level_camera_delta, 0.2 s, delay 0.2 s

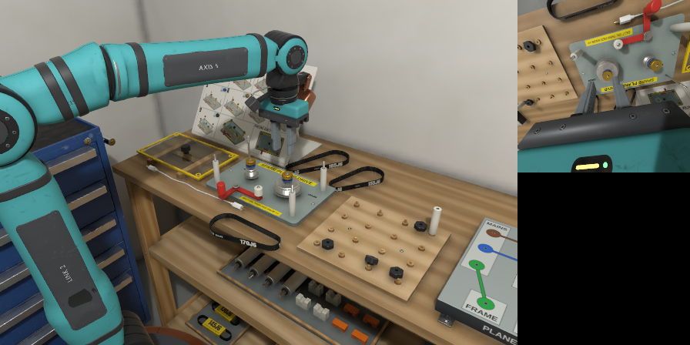R 39 452 871, 0 100 1, -76 -1 64, 30. Camera 612, -2 51 86, 100 5 0

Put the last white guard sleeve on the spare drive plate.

R632501433499500499500
